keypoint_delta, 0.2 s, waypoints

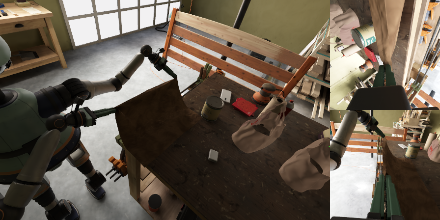R -182 562 522, 67 32 67, 71 0 -70, 2. L 125 570 870, 80 59 -9, -50 75 43, 2. Camera 1714, 8 71 70, 99 -12 0

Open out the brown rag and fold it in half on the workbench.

R507489495513495489505494495 L509489497505493493500499497
